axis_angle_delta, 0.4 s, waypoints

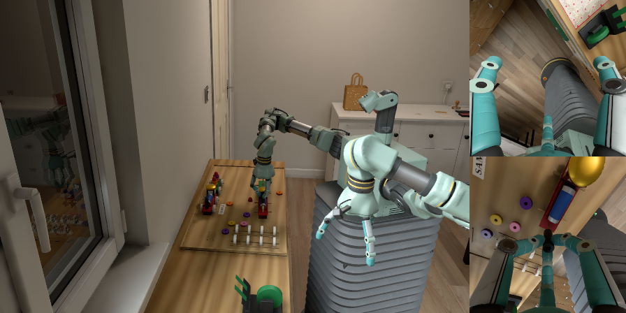R 373 -271 913, 1 0 -100, -92 40 -1, 12, tips 0 -14 145, 13 7 146, -12 6 146. L 363 399 1131, 0 0 -100, 85 -52 0, 142, tips 0 82 147, 71 -41 147, -71 -41 147. Base. Camera 849 1094 1697, -23 -89 -39, -97 25 0

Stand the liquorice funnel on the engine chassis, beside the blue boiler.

right position: -0.2 0.1 -1.0; rotation: 0.60 0.57 -0.56 0.9; gripper: 0.0; thumb: 0.0 0.9 -0.5; index: -1.2 -0.7 -0.7; middle: 1.2 -0.6 -0.7
left position: 0.1 0.0 0.0; rotation: 0.80 0.60 -0.08 0.1
base: 0.0 0.0 0.0
